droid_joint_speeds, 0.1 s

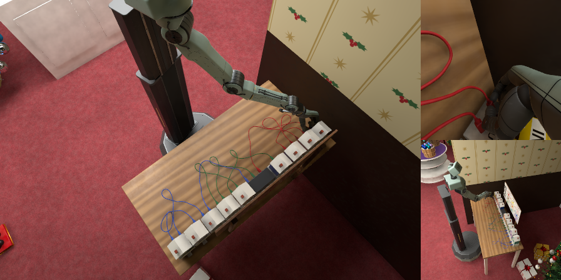R joints -27 30 44 -3 -29 -64, 725 292 31, 60 -33 -72, 26 94 -22, 1, tips 22 40 128, 24 70 131, 8 52 89, -13 48 79. Torso joints 788. Base. Camera 691 -550 1485, -26 28 -92, 80 60 -4

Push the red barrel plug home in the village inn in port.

[0.00, -0.01, 0.02, 0.00, -0.01, 0.00, 1.00, 0.000, 0.020, -0.014, 0.008, -0.012, -0.015, 0.000, 0.000, 0.000, 0.000, 0.000, 0.000, 0.000, 0.000, 0.000, 0.00]
